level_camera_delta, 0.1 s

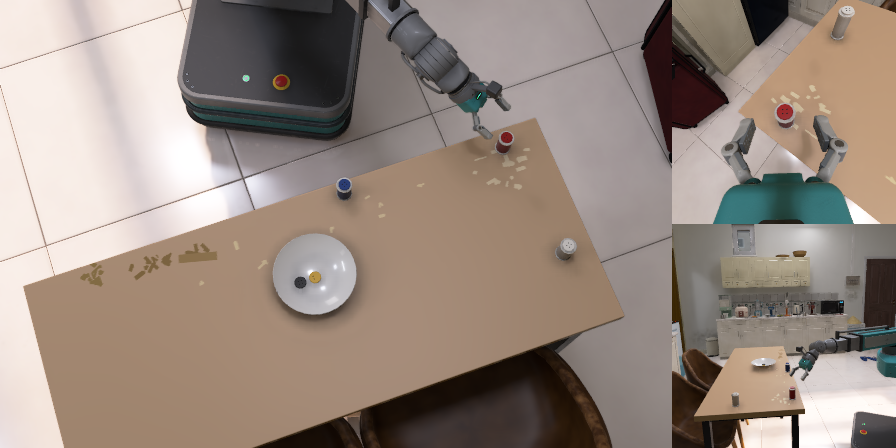R 324 1807 805, 69 58 -43, -53 1 -85, 63. Camera 2656, 0 95 31, 100 1 0

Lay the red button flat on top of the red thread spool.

R467492521497500496507
